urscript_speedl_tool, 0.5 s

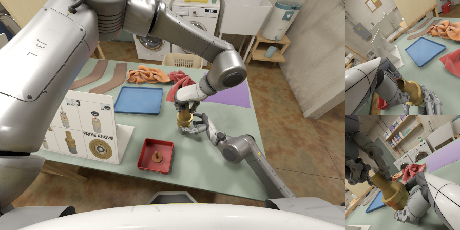R 56 514 338, -92 31 22, 23 0 97, 56, tips 13 18 134, 25 89 138, 8 92 135, -11 46 61. L 49 430 343, 1 100 0, 99 -1 -11, 18, tips 14 -25 134, 17 -70 135, 7 -49 68, -11 -47 60. Camera 591, 0 80 59, 100 0 0

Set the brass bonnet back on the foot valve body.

speedl(in_tool([0.000, 0.000, 0.000, 0.00, 0.00, 0.00]), a=5) # right
rq_move(153) # right
set_thumb([0.000, 0.000, 0.000]) # right
set_index([0.000, 0.000, 0.000]) # right
set_middle([0.000, 0.000, 0.000]) # right
set_ring([0.000, 0.000, 0.000]) # right
speedl(in_tool([0.007, 0.001, 0.002, 0.00, 0.01, 2.11]), a=5) # left
rq_move(249) # left
set_thumb([-0.001, 0.000, -0.002]) # left
set_index([0.000, 0.000, 0.000]) # left
set_middle([0.000, 0.000, 0.000]) # left
set_ring([0.000, 0.000, 0.000]) # left
